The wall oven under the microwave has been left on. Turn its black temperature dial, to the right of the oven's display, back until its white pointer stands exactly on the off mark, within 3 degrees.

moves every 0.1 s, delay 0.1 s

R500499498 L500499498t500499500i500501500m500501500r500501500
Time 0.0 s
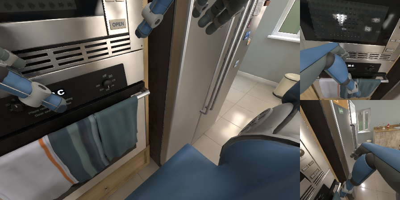C539 R516511339464575556578491562153t526483696i537667699m507668700r478668694e614456305 L440533308528578556580513442154t526517696i537333699m507332700r478331694e370462179

L504501497499500498500t500491502i500509501m500509500r500509500
L509505496497501494500t500488501i500513501m500512500r500512500
L516510494494501489500t500485501i500513500m500512500r500512500
L521514493492502485500t500490500i500505500m500511500r500511500
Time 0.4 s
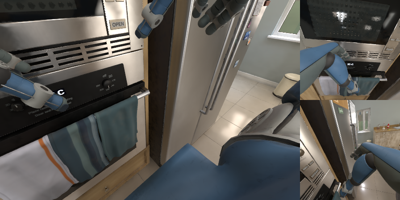C539 R516511339464575556578491562153t526483696i537667699m507668700r478668694e614456305 L442535308531578554580508441136t527506698i537345700m507343700r478342694e370462179

L524516492491503483500i500505500m500505500r500505500
L525516492491503482500t499500500i500501500m500500501r500504500
L524516492491503482500t500495500i500505500m500501500
L523516492491503482500t500499500i500501500m500500499
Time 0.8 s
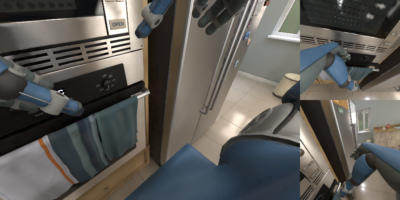C539 R515511339464575556578491562153t526483696i537667699m507668700r478668694e614456305 L452541305548575544578485440124t526499698i537351700m507349700r478350694e366466182

L520514494492504484500t500494501i500504501m500502500
L516511495494503487500t500502500i500499500m500502500
L510506496496502491500i500499500
hold
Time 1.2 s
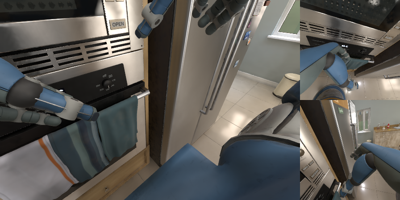C539 R516511339464575555578491562153t526483696i537667699m507668700r478668694e614456305 L460546303563569536572465440118t526496698i537353700m507351700r478351694e361471186

L501500498
hold
hold
hold
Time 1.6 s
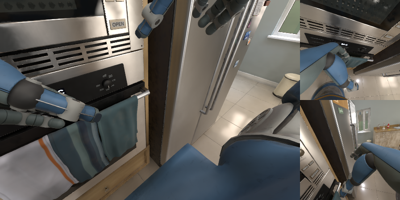C539 R516511339464575556578491562153t526483696i537667699m507668700r478668694e614456305 L460546303565567535570463440120t526498698i537352700m507352699r478351694e360472187

hold
L500499498
L500499497
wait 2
L500498498
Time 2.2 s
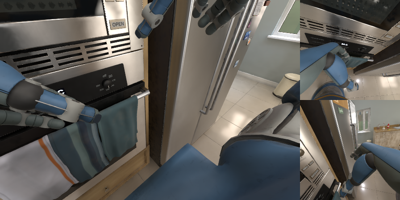C539 R516511339464575556578491562153t526483696i537667699m507668700r478668694e614456305 L460546302565567535571463440120t526498698i537352700m507352699r478351694e360472186

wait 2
R500498498
R500496498 L500496499
R500492498e499493501 L500493499e498497502
R500488499e499488501 L500488499e498491502
R500483499e499482501 L501483498e498485502
